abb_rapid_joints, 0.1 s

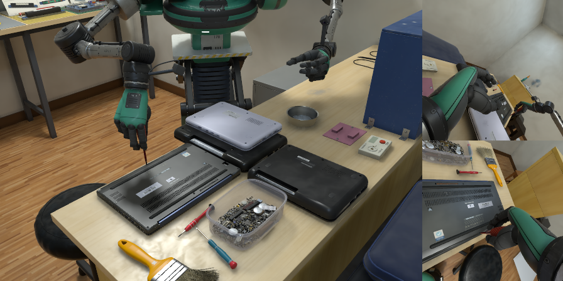R joints 52 49 -50 105 40 -86 53, 531 -234 88, -19 -2 -98, 96 -21 -18, 9, tips 16 33 124, 23 59 125, 6 56 125, -10 43 56, -22 42 51. L joints -66 59 31 137 41 22 95, 363 211 207, 37 -93 -2, -93 -36 -3, 42, tips 15 -18 124, 23 -75 126, 6 -75 125, -10 -40 66, -21 -39 60. Torso joints 229. Base. Camera 1373 -137 584, -85 8 -51, 11 99 -2
T_ROB_R: MoveAbsJ [52.4,49.3,-49.6,105.1,39.9,-85.9,52.9], vmax, fine, tool0;
T_ROB_R: g_MoveTo 9.4;
T_ROB_R: Set_thumb [15.6,33.1,124.2];
T_ROB_R: Set_index [23.3,58.8,125.3];
T_ROB_R: Set_middle [5.8,56.1,124.9];
T_ROB_R: Set_ring [-9.8,43.5,55.8];
T_ROB_R: Set_little [-21.6,42.3,50.5];
T_ROB_L: MoveAbsJ [-66.1,58.6,31.1,137.4,41.1,22.2,94.7], vmax, fine, tool0;
T_ROB_L: g_MoveTo 41.8;
T_ROB_L: Set_thumb [14.5,-18.1,124.5];
T_ROB_L: Set_index [23.2,-74.8,125.6];
T_ROB_L: Set_middle [5.9,-74.9,125.4];
T_ROB_L: Set_ring [-10.2,-40.4,66.1];
T_ROB_L: Set_little [-21.4,-38.8,59.6];
Set_torso [228.6];
Set_base [0.0,0.0,0.0];

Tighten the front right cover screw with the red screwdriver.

T_ROB_R: MoveAbsJ [52.3,49.3,-49.7,105.0,40.1,-85.9,52.8], vmax, fine, tool0;
T_ROB_R: g_MoveTo 0.6;
T_ROB_R: Set_thumb [17.6,53.1,117.2];
T_ROB_R: Set_index [21.3,46.5,120.8];
T_ROB_R: Set_middle [5.8,51.8,123.1];
T_ROB_R: Set_ring [-9.9,43.6,55.7];
T_ROB_R: Set_little [-21.2,42.4,50.5];
T_ROB_L: MoveAbsJ [-65.9,58.7,31.0,137.4,41.2,22.1,94.6], vmax, fine, tool0;
T_ROB_L: g_MoveTo 42.0;
T_ROB_L: Set_thumb [14.6,-18.2,124.5];
T_ROB_L: Set_index [23.2,-74.9,125.5];
T_ROB_L: Set_middle [5.9,-75.0,125.4];
T_ROB_L: Set_ring [-10.2,-40.5,65.6];
T_ROB_L: Set_little [-21.1,-38.8,59.6];
